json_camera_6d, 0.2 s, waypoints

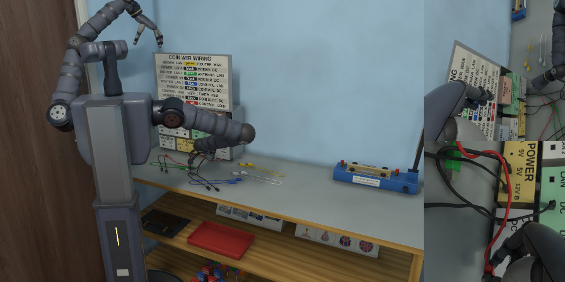R 25 102 1983, 68 53 51, -38 -33 86, 0, tips 16 37 124, 16 58 125, 6 44 66, -10 41 58, -21 41 53. L -308 -467 1713, -13 87 48, -98 -5 -18, 96, tips 15 12 123, 21 -106 124, 4 -106 125, -13 -107 122, -28 -104 102. Base. Camera 1599, -3 -94 -35
{"right": {"position": [0.025, 0.102, 1.983], "rotation": [-0.628, 0.778, 0.020, -0.383, -0.331, 0.862], "gripper": 0.000, "thumb": [0.016, 0.037, 0.124], "index": [0.016, 0.058, 0.125], "middle": [0.006, 0.044, 0.066], "ring": [-0.010, 0.041, 0.058], "little": [-0.021, 0.041, 0.053]}, "left": {"position": [-0.308, -0.467, 1.713], "rotation": [0.125, 0.498, -0.858, -0.983, -0.055, -0.175], "gripper": 0.096, "thumb": [0.015, 0.012, 0.123], "index": [0.021, -0.106, 0.124], "middle": [0.004, -0.106, 0.125], "ring": [-0.013, -0.107, 0.122], "little": [-0.028, -0.104, 0.102]}, "base": [0.000, 0.000, 0.000]}

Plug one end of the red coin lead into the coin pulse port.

{"right": {"position": [0.028, 0.093, 1.987], "rotation": [-0.573, 0.816, -0.074, -0.539, -0.307, 0.784], "gripper": 0.000, "thumb": [0.018, 0.062, 0.113], "index": [0.021, 0.033, 0.113], "middle": [0.006, 0.044, 0.065], "ring": [-0.010, 0.041, 0.058], "little": [-0.021, 0.041, 0.051]}, "left": {"position": [-0.307, -0.467, 1.713], "rotation": [0.122, 0.495, -0.860, -0.984, -0.056, -0.171], "gripper": 0.096, "thumb": [0.015, 0.012, 0.123], "index": [0.021, -0.106, 0.124], "middle": [0.004, -0.106, 0.125], "ring": [-0.013, -0.107, 0.122], "little": [-0.028, -0.104, 0.102]}, "base": [0.000, 0.000, -0.001]}
